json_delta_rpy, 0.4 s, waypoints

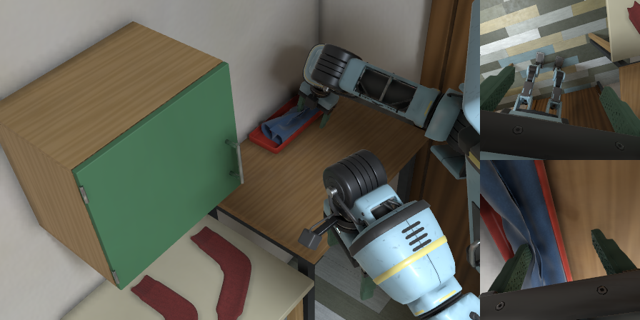R 145 -811 49, 12 -24 -96, -47 84 -27, 78. L 431 -31 414, -1 0 -100, 0 -100 0, 110. Base. Camera 747 514 1266, -19 -70 -69, -94 34 -8

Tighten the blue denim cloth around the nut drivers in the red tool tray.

{"right": {"position": {"x": 2.1, "y": -4.9, "z": 10.8}, "rotation": {"roll": 0.0, "pitch": 0.1, "yaw": 0.0}, "grip": 0.55}, "left": {"position": {"x": 0.1, "y": 0.0, "z": 0.0}}, "base": {"forward": -0.2, "left": 0.1, "turn_left": 0.0}}
